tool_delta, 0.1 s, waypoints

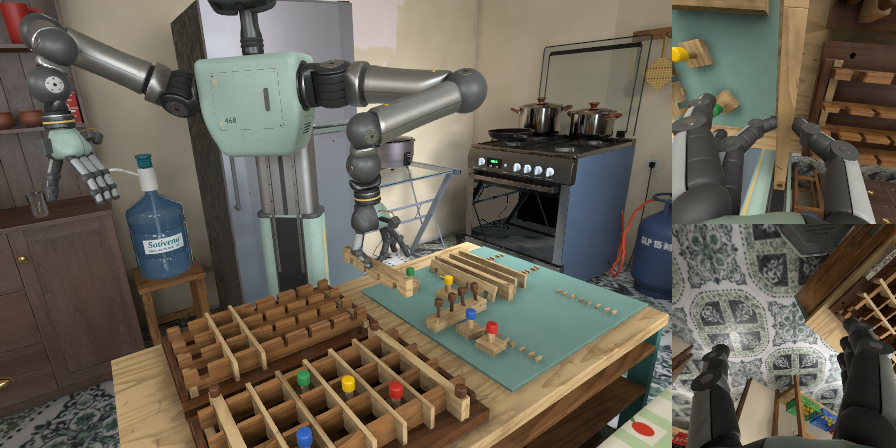R -589 193 887, 0 100 0, 97 0 -23, 126, tips 0 -75 145, 23 74 147, 0 74 147, -23 74 147. L 67 398 898, 7 100 4, -86 8 -51, 12, tips 0 17 145, 23 -81 144, 0 -13 146, -23 -77 145. Base. Camera 542, -2 32 95, 100 6 0

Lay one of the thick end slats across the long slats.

R500500500500500500500i500500500m500500500r500500500 L493577493498500499488t500485494i500502501m500522489r500500500 B500500500
